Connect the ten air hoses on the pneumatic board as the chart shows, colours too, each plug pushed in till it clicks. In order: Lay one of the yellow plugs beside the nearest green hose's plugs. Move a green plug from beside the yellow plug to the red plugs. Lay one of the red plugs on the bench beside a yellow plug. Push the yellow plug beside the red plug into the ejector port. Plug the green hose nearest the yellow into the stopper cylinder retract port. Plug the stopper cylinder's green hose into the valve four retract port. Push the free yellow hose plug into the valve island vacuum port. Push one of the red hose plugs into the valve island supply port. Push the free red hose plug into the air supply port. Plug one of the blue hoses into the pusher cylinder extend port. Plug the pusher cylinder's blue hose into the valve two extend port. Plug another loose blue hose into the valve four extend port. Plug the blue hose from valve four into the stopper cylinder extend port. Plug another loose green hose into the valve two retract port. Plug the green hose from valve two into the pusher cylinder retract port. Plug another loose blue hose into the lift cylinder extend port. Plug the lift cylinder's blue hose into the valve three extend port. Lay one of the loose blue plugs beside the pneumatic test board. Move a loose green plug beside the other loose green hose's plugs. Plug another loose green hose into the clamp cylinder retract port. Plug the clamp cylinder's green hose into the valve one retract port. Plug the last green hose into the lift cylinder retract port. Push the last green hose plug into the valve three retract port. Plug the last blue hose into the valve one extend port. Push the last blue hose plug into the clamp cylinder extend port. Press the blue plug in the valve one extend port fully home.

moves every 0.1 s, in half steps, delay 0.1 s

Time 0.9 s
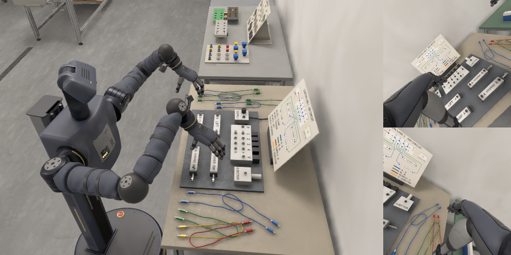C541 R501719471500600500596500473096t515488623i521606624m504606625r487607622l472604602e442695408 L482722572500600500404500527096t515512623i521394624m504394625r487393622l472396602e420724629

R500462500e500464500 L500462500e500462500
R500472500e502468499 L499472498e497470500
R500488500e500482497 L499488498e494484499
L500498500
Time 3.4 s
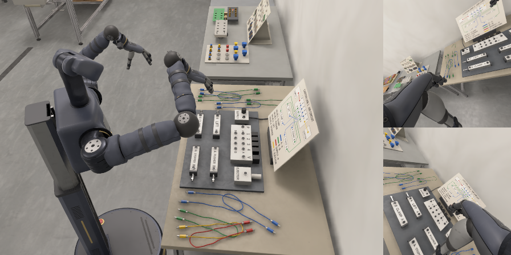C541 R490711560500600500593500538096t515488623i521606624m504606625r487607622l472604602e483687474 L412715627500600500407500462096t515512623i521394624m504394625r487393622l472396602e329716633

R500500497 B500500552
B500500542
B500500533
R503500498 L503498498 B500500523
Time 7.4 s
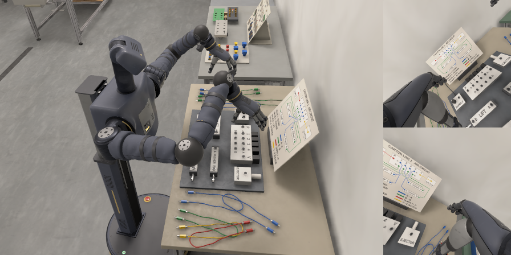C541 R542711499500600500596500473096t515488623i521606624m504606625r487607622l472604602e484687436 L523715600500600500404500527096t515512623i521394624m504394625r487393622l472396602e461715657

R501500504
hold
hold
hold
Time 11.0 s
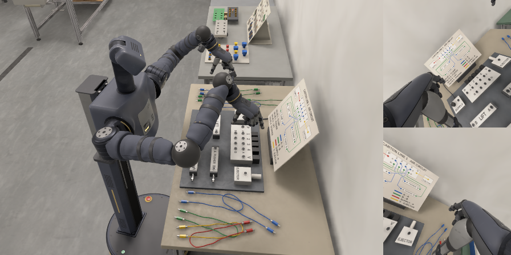C541 R542711497500600500596500472072t515488623i515605624m506544575r491541566l479539560e483687435 L524715599500600500404500528072t515512623i515395624m506456575r490460566l478461560e463715656

R492514516516498505500
R489518521523498507500e498518487
R483520531531496511500e496518485
R476520538538496514500e494526479
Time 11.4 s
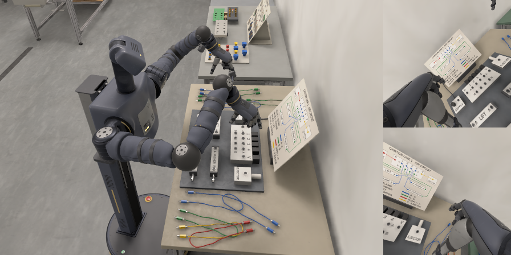C541 R541713500497600509596505473072t515488623i515605624m506544575r491541566l479539560e482690434 L524715599500600500404500528072t515512623i515395624m506456575r490460566l478461560e463715656

R468518544546498518500e495534481
R462514549551500521500e493540478
R457506553559502525500e491548474
R452494552566504530500e486556468
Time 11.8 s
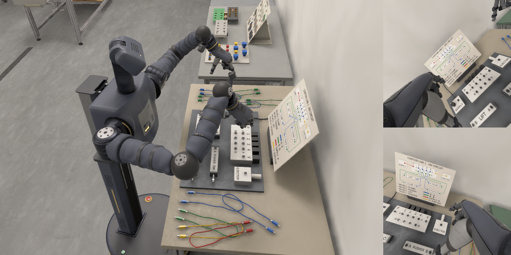C541 R534717511486591538595524479072t515488623i515605624m506544575r491541566l479539560e481697429 L524715599500600500404500529072t515512623i515395624m506456575r490460566l478461560e463716656

R446480548571506537500e482556466
R444466542575508543500e476560465
R445450534582512551500e473568468
R450432520584514557500e466566465
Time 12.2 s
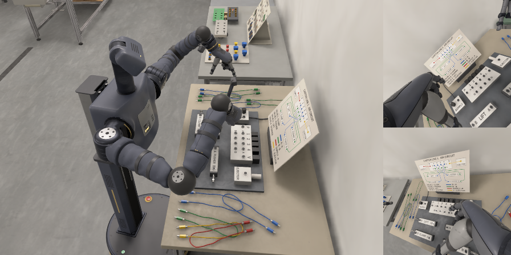C541 R523714523470557577585553495072t515488623i515605624m506544575r491541566l479539560e478709423 L524715599500600500404500529072t515512623i515395624m506456575r490460566l478461560e463716656

R456422501584514564500e462568466
R465414481585512569500e456564465
R478412464584510574500e454568472
R491414449581508577500e453568478
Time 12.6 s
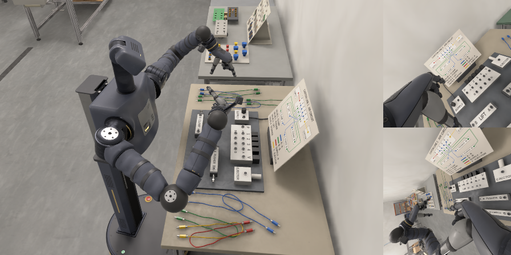C541 R512693526472478593551579534072t515488623i515605624m506544575r491541566l479539560e470722415 L524715599500600500404500529072t515512623i515395624m506456575r490460566l478461560e463716656

R503424435579506578500e453562481
R516436422578504579500e451556482
R529452413576504580500e452554486
R539474405574502584500e449554489
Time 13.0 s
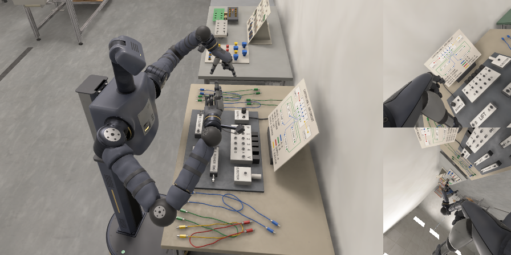C541 R514674512508423563510563577072t515488623i515605624m506544575r491541566l479539560e460734410 L524715599500600500404500528072t515512623i515395624m506456575r490460566l478461560e463716656

R545498403573500586500e448552492
R547522404569500588500e446546491
R550548407566500590500e444542492
R546568412566498590500e442538494
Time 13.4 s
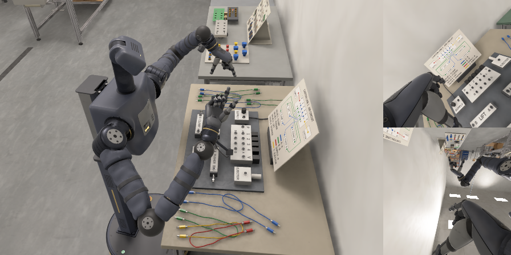C541 R525673489562424519485513598072t515488623i515605624m506544575r491541566l479539560e448744407 L524715599500600500404500528072t515512623i515395624m506456575r490460566l478461560e463716656

R542584413565500592500e445532494
R536592412564504594500e448524492
R530596407565506596500e453514491
R519590403566510590500e459506489
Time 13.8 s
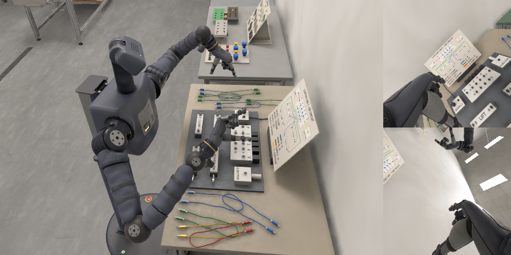C541 R536692469598479494496457590072t515488623i515605624m506544575r491541566l479539560e436750405 L524715599500600500404500529072t515512623i515395624m506456575r490460566l478461560e463716656

R504580406564514584500e465500487
R487572417563514580500e470496487
R472564431561514574500e472494489
R459558443556514570500e474492489
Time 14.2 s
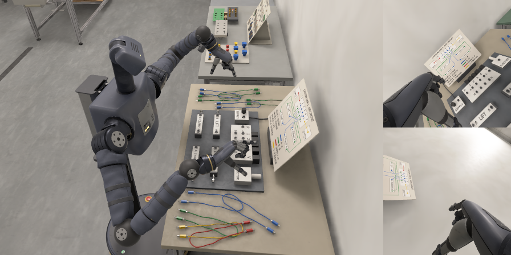C541 R537711451592539492535432564072t515488623i515605624m506544575r491541566l479539560e428750402 L524715599500600500404500528072t515512623i515395624m506456575r490460566l478461560e463716656

R446554453551514567500e472492489
R437552460547514565500e470494490
R431552462542516561500e466496491
R425554461536518558500e460500493
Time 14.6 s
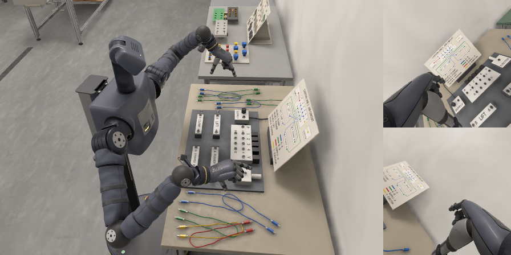C541 R524727439555583513578444527072t515488623i515605624m506544575r491541566l479539560e421748400 L524715599500600500404500528072t515512623i515395624m506456575r490460566l478461560e463715656

R427556463529520551500e455502497
R435552464519520541500e456502498
R446546468513516533500e460502500
R454540472509514528500e466502501
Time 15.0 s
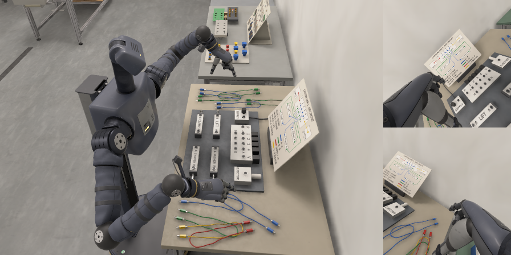C541 R508739432525593527596473504072t515488623i515605624m506544575r491541566l479539560e411749399 L524715599500600500404500528072t515512623i515395624m506456575r490460566l478461560e463715656

R459534476508514524500e470500500
R464528482506512521500e474498499
R469520486503508518500e482496499
R476516488502506513500
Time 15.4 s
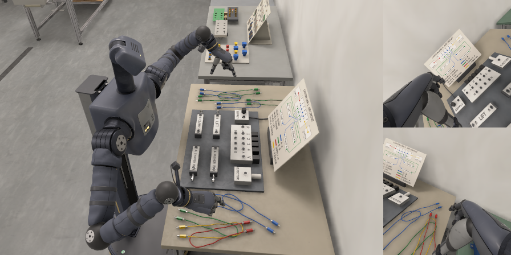C541 R498746427510594532599491493072t515488623i515605624m506544575r491541566l479539560e404750400 L524715599500600500404500528072t515512623i515395624m506456575r490460566l478461560e463716656

R481512492503506510500
R488508494502504506500
R493504498
R497502500500500503500
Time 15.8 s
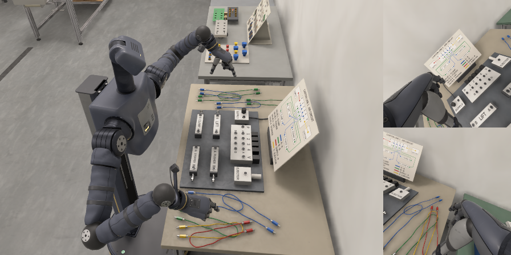C541 R493749425505594534599499489072t515488623i515605624m506544575r491541566l479539560e401749400 L524715599500600500404500528072t515512623i515395624m506456575r490460566l478461560e463715656

hold
R502498499500500500500
hold
hold
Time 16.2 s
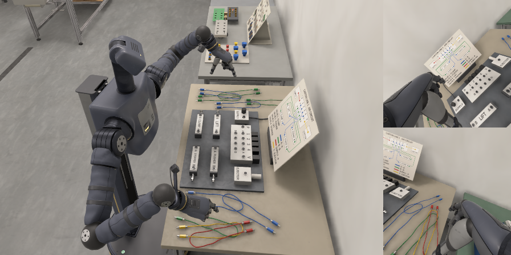C541 R493749425504594534599500489072t515488623i515605624m506544575r491541566l479539560e401749400 L524715599500600500404500528072t515512623i515395624m506456575r490460566l478461560e463715656

hold
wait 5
R502512503500510500500t500503501i500492502 L500514487492502499500t500497501i500508502
R503524508500522497500t500511502i500483500 L503530470480506497500t500489502i500517500
R504536509500534497500t500511501i500484497 L504546452469510499500t500489501i500516497
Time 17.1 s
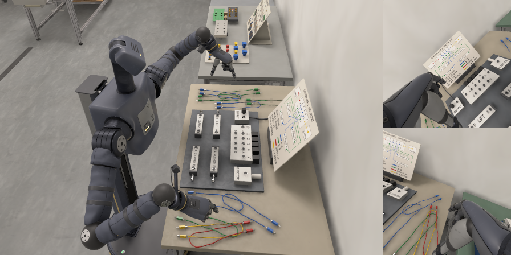C541 R493751425506594534599500484067t515489624i515600625m506544575r491541566l479539560e401749400 L524717596501600496404502530068t515511624i515400625m506456575r490460566l478461560e462717656

R506546511498544497500t500511500i500488491 L503558438462514499500t500488500i500512491
R507554515498550497500t500508497i501488484e489546538 L503566425456518498500t500492497i501512484
R508556517499554496500t500510491i501489487 L504568416453522498500t500490491i501511487
R508556517499556496500t500513483i501490492 L503566412456524498500t500488483i501510492
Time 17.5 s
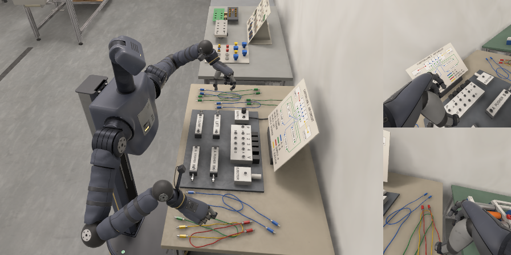C541 R495760427517594530590498456045t515503624i515581615m506544575r491541566l479539560e397757406 L525727583500596471408511537044t515497624i515419615m506456575r490460566l478461560e457729655

R506556518498556497500t500510485i501491498 L503562408459526499500t500490485i501509498
R505556519496556498500t501510491i501495500 L502556400462528499500t501490491i501505500e510514493
R503556520496556498500t501510497i500495500 L500550397466528498500t501490497i500505500e531498494
R500552520496554498500t501510499i500497500 L497538400475524497500t501489499i500504500
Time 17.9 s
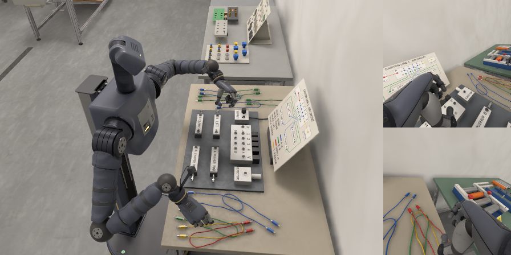C541 R497773431531593517560495420023t516519607i517569608m506544575r491541566l479539560e399769418 L525741559490581442418526551023t516481607i517431608m506456575r490460566l478461560e456736652

R496548521494552499500t500503499i501494498m500500499r500500499l500500499 L494526406483522498500t500497499i501506498m500500499r500500499l500500499e562500483
R490544523497550500500i500499500m500500499r499500500 L493516408490518497500t500501500i500502500l501500500e564546459
R484540525498548501500t501501500m500500501 L493512402493516498500t501500500e564578436
R474538525502548499500t501502500i500500501m500500501e507534582 L493508392498514497500t501497500m500500501e572578420
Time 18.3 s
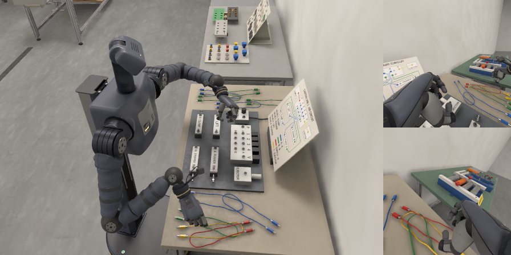C541 R495784436536593502525493404015t517524606i517565607m506544574r490540566l479539559e404779433 L524747538481575436427533560015t517476606i518435607m506457574r490460566l479461559e468738648

R457534525508552497500t501509497i502491496m500500498r500500498l500501499e483536613 L493506382502510496500t500498499i500502499e580570404
R431528522515550493500t500501500i500501500m500500499r501500500l500500501e455524610 L493504375506508495500t501491497i502509496m500500498r500499498l500500498e584562389
R408518517522544486500i499503501l500500501e415504577 L490502372511506494500t500499500i500499500m500499500r500500501l500500501e581550375
R402524509524534482500m500500501r500500501e390486551 L489500370512502493500t500500501m500500501r500500501l500500501
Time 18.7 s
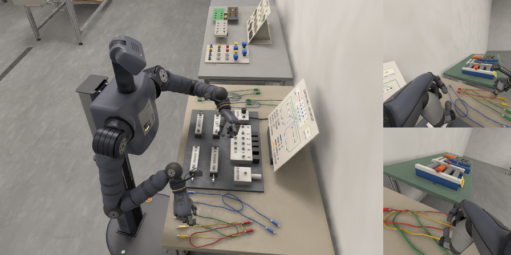C541 R486790441538592496493499400007t518530605i519561606m506543573r490540565l478539559e401785454 L522748516477576439432533566009t517472605i518438606m506457574r490460565l479461559e485754627

R420542503519524483500m500500501e385474537 L489498370515500493500m500500501
R447554503512516489500e408470525 L492498378515500493500
R474550502506508495500 L495498388515500493500
R491536502 L498500408514500495500
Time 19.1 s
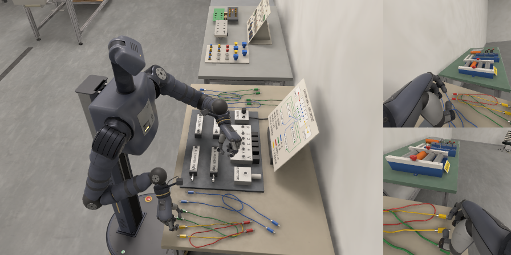C541 R470798442549587500474515405013t517527606i517566608m506543574r490540566l478539560e378781463 L520748489479582447435529570011t517472606i518434608m506456574r490460566l479461560e500759599

R497518500500500500500 L498500434510498497500
R500504500 L497498460506498498500
L498498481
hold
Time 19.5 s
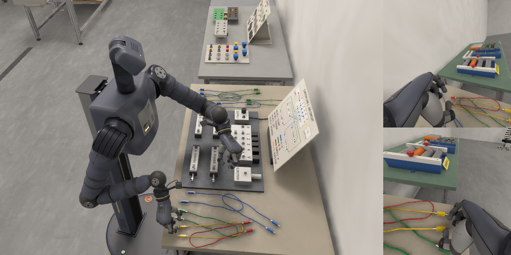C541 R469803442549587500473516405013t517527606i517567608m506543574r490540566l478539560e374779464 L520748473481587454435525572011t517472606i518434608m506456574r490460566l479461560e505757582

hold
hold
L498500501502500499500
hold
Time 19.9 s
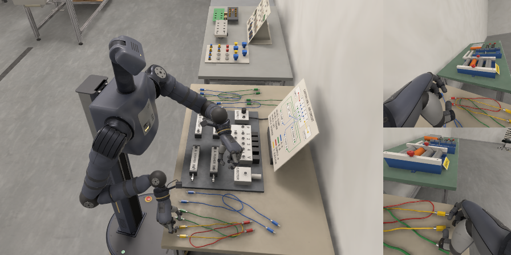C541 R469802442549587500473516405013t517527606i517567608m506543574r490540566l478539560e374779464 L520749473482587454435525572011t517472606i518434608m506456574r490460566l479461560e505757581

L500498500
hold
hold
hold
R507516500 L501500522501496502500
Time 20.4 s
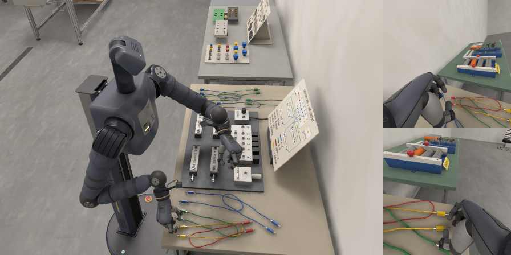C541 R469802442549587500473516405013t517527606i517567608m506543574r490540566l478539560e374779464 L520748474482587454435524572011t517472606i518434608m506456574r490460566l479461560e505757581

R514530499 L505500546504492502500
R511534502 L510502576507488502500
R503528500 L514500598509486506500
R496516491e493496488 L514500610512484506500
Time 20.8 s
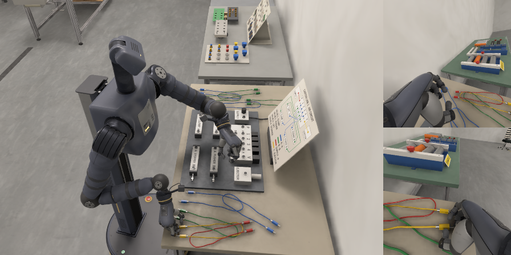C541 R471808442549587500473516405013t517527606i517567608m506543574r490540566l478539560e375780464 L521749486484589456430521568011t517472606i518434608m506456574r490460566l479461560e505757588

R494506479 L514500618512482506500
R492502473 L514502620512480506500
R492502473 L515502619513480508500
R492500473 L515502619513482508500
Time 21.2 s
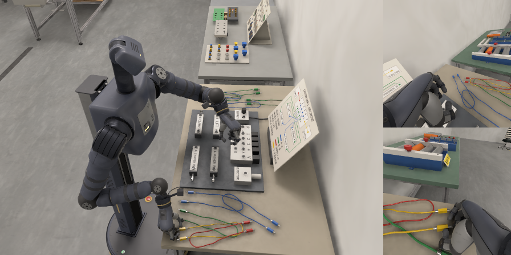C541 R470810438549587500473516405012t517527606i518565607m506543574r490540566l478539560e374779461 L524749511486591462420512559011t517472606i518434608m506456574r490460566l479461560e500753609

R492502473i500502501 L515500619512482509500
R495504484494500502500 L514500608510484507500
R499506496488500504500t500504500i500497501 L511500594509486506500
R500504500490500503500t500505500i500496501 L509500571506490505500
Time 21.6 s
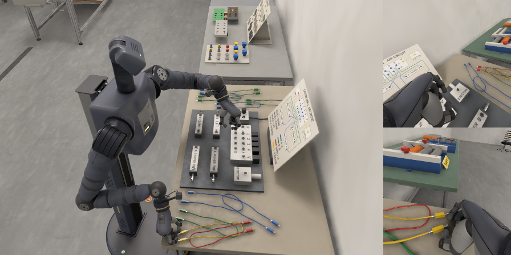C541 R468810434548588498473512405012t517527606i518565607m506543574r490540566l478539560e372778459 L527749536486593467413504549011t517472606i518434608m506456574r490460566l479461560e491745629

Ri500496501 L506500548506492505500
Rt500503500i500495500 L505500524
Rt500502500i500495500
Rt500502500i501495500
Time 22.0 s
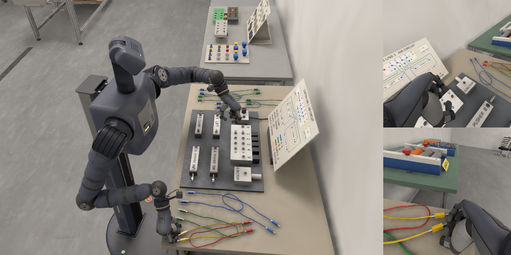C541 R468810433547588495473509404004t517532606i518560608m506543574r490540566l478539560e372778460 L528749545485594469410500544011t517472606i518434608m506456574r490460566l479461560e485739638

Rt500503500i500495500
R501502502t500503500i500496500
Rt500503500i500496500
Rt500503500i500496500
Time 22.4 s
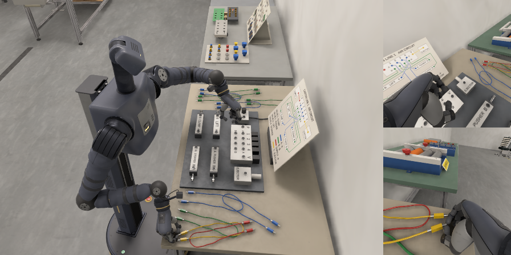C541 R468810434547588495473509404000t517535607i519555607m506543574r490540566l478539560e372778460 L528749545485594470410500545011t517472606i518434608m506456574r490460566l479461560e485739638

Rt500503500
Rt500504500
Rt500504500i500499500
R500492500t500505500
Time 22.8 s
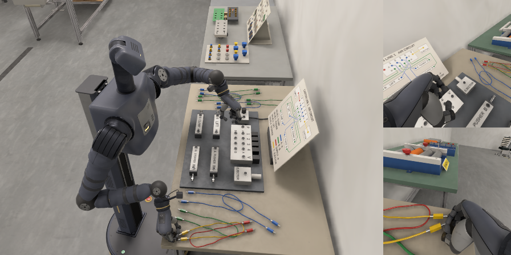C541 R468810434547588495473509404000t518539607i519552608m506543574r490540566l478539560e372778460 L528749545485594470410500545011t517472606i518434608m506456574r490460566l479461560e485739638

R500484500t500501499i500498499e504500492
R502472499t501504497i501495497m500500498r500500498l501500498
R502464499m500500497r500500497
R500464500t501505497i501495497m500500497r500500497l501501497
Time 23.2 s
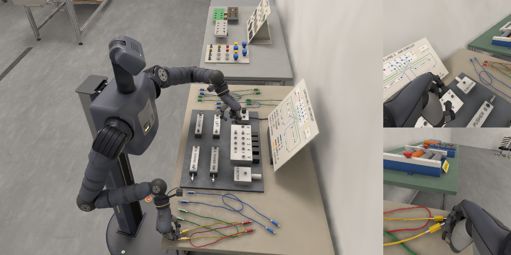C541 R468806434548588495473509404000t518541606i519551607m506543573r490540565l479539559e373778459 L528749545485594470410500545011t517472606i518434608m506456574r490460566l479461560e485739638

R500468500t501506497i501494497m500500497r500500497l501500497
R500478500t501507496i501493496m500500497r500500497l501500497
R500490500m500500497r500500497l500500498
Rt501508495i501492495m500500497r500500497l500500498
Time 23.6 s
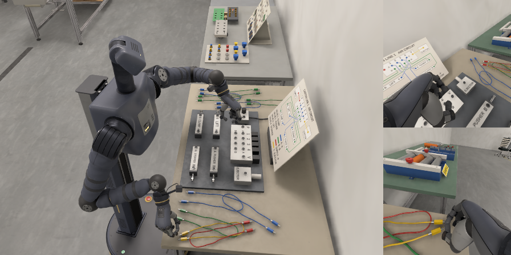C541 R468800434547588495473509404000t518541606i520551607m506543569r490540562l479539556e375779459 L528749545485594470410500545011t517472606i518434608m506456574r490460566l479461560e485739638

Rm500500497r500501497l500500498
Rt501503498i499497498m500500497l500501498
Rt501501499i499500499m500500497r500501498l500501498
Rt500500499m500501499r499501500l500501499
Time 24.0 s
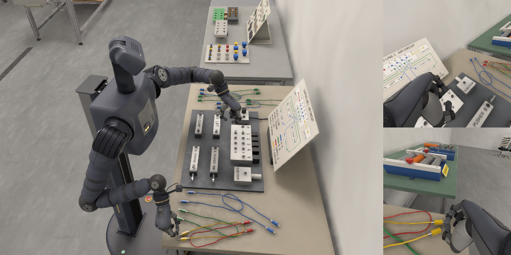C541 R468800434547588495473509404000t517540606i521550607m506544565r490541558l479540553e375779459 L528749545485594470410500545011t517472606i518434608m506456574r490460566l479461560e485739638

Rm500501502l500500501
Rm500500503r500500502l500500502
Rr500500502
hold
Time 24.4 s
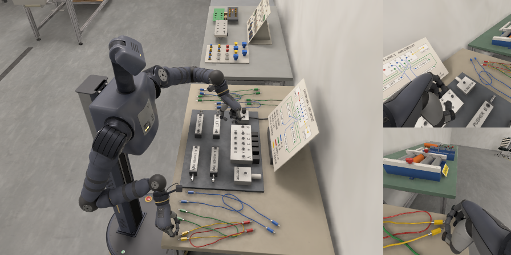C541 R468800434547588495473509404000t517539606i520551607m506544566r490542558l478540553e375779459 L528749545485594470410500545011t517472606i518434608m506456574r490460566l479461560e485739638

Rm500500501r500500501l501500501
R500496500
R502478499498498501500t500498500i499503500m500500502r500500502l501500501
R503462498496494505500t500492501i499510501m500500505l501499503e523506480
R512470493491482514500t500488501i498515501m500500506r500501503l500499504e534506462
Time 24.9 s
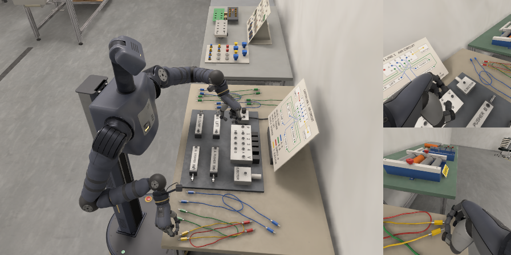C541 R468798434547588495473509404000t517539606i520552607m506544568r490541561l479540555e376780459 L528749545485594470410500545011t517472606i518434608m506456574r490460566l479461560e485739638

R524488489484472525500t500489502r500500502l500499504e541506449
R529512488479466531500t500494500r500500502l500500502e538500444
R529528488477462533500i499502500l500500501
R527530489479460531500t500500499i499500500r500499501
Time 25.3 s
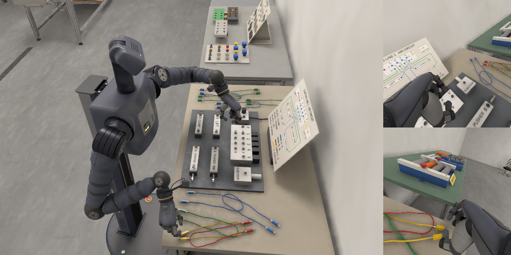C541 R472795432533594492491495401013t517527607i518566608m506544574r490542564l479539559e383780449 L528749545485594470410500544011t517472606i518434608m506456574r490460566l479461560e485739638

R523522490480458530500r500499501
R512506493483458531500
R503488500486456531500r500499501
R492470509489454528500e508474441
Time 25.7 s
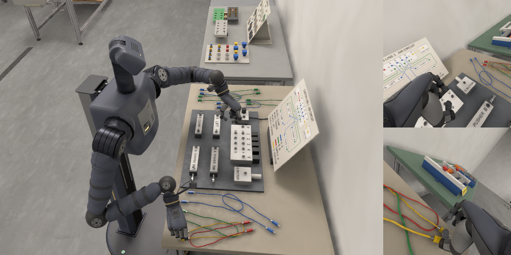C541 R476800429514598484525481405013t517527606i517567608m506544574r490541565l478539559e388778438 L528749545485594470410500545011t517472606i518434608m506456574r490460566l479461560e485739638

R483464518491454527500
R482488519493458523500
R482518516495466516500
R488534511497480510500
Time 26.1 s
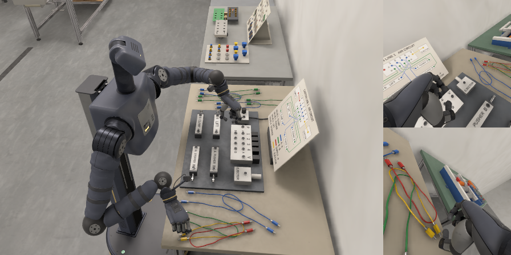C541 R473795432501598479555482419013t517527606i517567608m506544574r490540566l479539559e388773427 L528749545485594470410500545011t517472606i518434608m506456574r490460566l479461560e485739638

R495536504498492504500
R498526501
hold
hold
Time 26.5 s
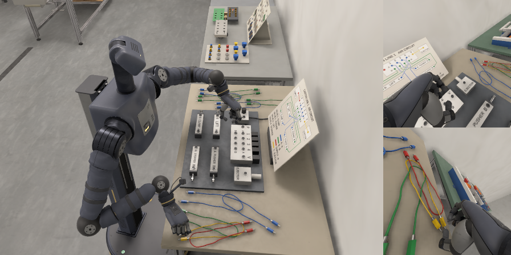C541 R471802433497597477567484427013t517527606i517567608m506544574r490540566l479539559e384770425 L528749545485594470410500545011t517472606i518434608m506456574r490460566l479461560e485739638

hold
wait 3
R511516504
R519530508500498500500
R515532506
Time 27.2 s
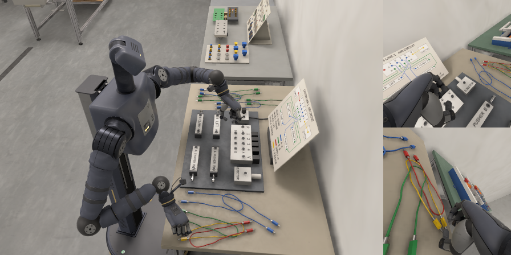C541 R472803434498597477566484427013t517527606i517567608m506544574r490540566l479539559e385771426 L528749545485594470410500545011t517472606i518434608m506456574r490460566l479461560e485739638

R505528504e500498500
R493518508e494496499
R488506511503500500500
R492504509506500505500
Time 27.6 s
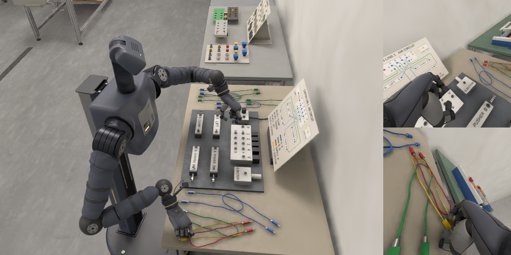C541 R473809435498597477567484427013t517527606i517567608m506544574r490540566l479539559e385772427 L529749545485594470410500545011t517472606i518434608m506456574r490460566l479461560e485739638

R497504502509500508500
R500502500508498507500
hold
R500500500
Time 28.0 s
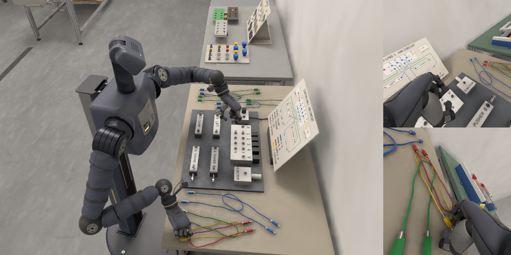C541 R472810436494598482568491427013t517527606i517567608m506544574r490540566l479539559e386772427 L529749545485594470410500545011t517472606i518434608m506456574r490460566l479461560e485739638

Rt501504500i501495500
Rt501505500
Rt500504500i500495500
Rt500502500i501495500
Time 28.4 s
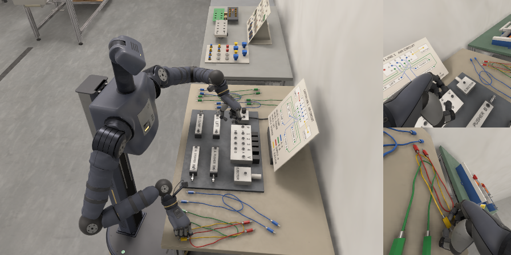C541 R472810436493598482568491427008t518530606i518563608m506544574r490540566l479539559e386772427 L528749545485594470410500545011t517472606i518434608m506456574r490460566l479461560e485739638

Rt500502500i500497500
Rt500499499i500498498
Rt500503498i500496497m500500498r500501498l500500498
Rt501506497i502493496m500500497r500500497l501500497
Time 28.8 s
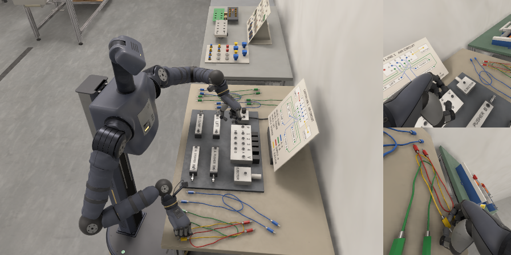C541 R472810436494598482568491427006t518531607i518560608m506544574r490540566l479539559e386772427 L528749545485594470410500545011t517472606i518434608m506456574r490460566l479461560e485739638

R500498500t501506497i501494497m500500497r500500497
R500492500t501506498i501494498m500500497r500500497l501501497
R500484500m500500497r500500497
R500474500t500506497i501494498m500500497r500500497l500500498
